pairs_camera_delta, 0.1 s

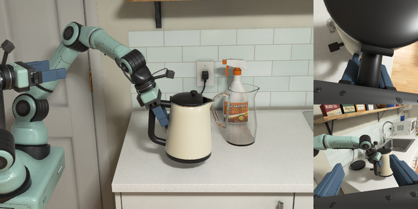R -295 -100 1374, 79 -18 58, 61 27 -75, 94. L 26 51 1616, 45 84 30, -6 37 -93, 28. Camera 1722, -4 -93 -37

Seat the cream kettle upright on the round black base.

R: position x=-1 y=+0 z=+0 | L: position x=-1 y=-6 z=-2 rotation rx=-0.1 ry=+0.8 rz=-1.9 grip=-28
